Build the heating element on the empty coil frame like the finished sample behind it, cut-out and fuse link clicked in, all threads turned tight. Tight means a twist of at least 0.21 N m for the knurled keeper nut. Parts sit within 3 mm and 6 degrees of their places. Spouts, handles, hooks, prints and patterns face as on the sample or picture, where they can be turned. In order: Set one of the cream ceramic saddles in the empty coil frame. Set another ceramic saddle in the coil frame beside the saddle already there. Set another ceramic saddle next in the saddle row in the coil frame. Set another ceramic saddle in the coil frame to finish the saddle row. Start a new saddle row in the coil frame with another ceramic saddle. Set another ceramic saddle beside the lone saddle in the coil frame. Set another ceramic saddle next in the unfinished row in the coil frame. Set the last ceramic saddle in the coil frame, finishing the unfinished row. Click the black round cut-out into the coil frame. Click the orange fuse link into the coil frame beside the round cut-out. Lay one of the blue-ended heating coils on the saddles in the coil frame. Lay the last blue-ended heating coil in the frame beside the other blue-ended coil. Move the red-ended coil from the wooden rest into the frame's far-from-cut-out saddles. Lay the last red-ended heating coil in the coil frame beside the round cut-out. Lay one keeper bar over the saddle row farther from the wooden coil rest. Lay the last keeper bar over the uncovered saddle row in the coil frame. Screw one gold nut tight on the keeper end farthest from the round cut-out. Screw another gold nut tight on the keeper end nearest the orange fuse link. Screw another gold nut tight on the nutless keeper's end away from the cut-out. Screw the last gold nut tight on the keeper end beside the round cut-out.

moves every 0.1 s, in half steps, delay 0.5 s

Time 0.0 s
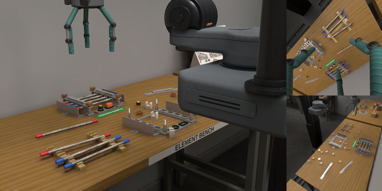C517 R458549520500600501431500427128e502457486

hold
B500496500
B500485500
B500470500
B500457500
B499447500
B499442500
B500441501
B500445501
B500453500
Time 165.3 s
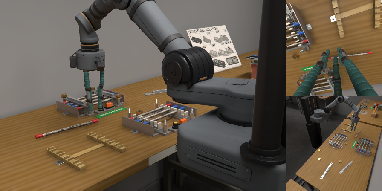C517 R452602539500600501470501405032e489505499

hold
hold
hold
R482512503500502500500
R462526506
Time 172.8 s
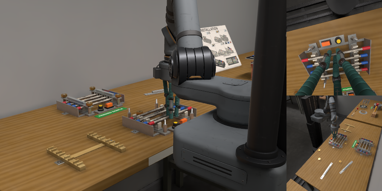C517 R527615551499600500476500403020e529496513

hold
hold
R500500500500500500512
hold
hold
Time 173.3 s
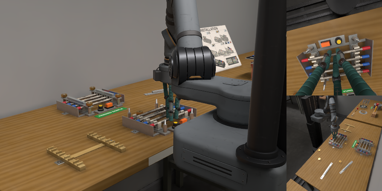C517 R527617551499600500476500403020e529497515

hold
hold
hold
hold
hold
R500474500
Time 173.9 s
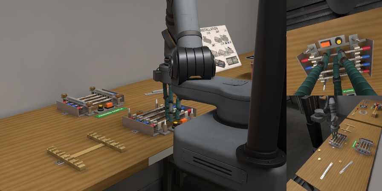C517 R527618551499600500476500403032e529497515

R496448501
R476434513
R453438527
R437460535
R433482537498502499500
R446492529
R466496519
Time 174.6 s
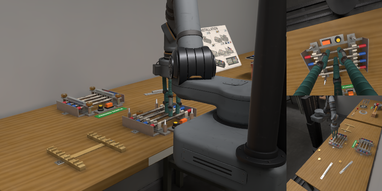C517 R525608552499600501476501403032e528493510

R484498510
hold
hold
hold
B500498500
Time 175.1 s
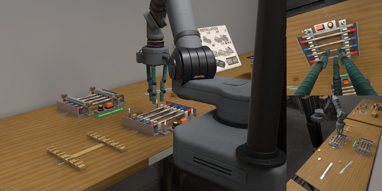C517 R510602560501600499475500403032e522496512

B500492500
B500484500
B500475500
B500467500
B500459501
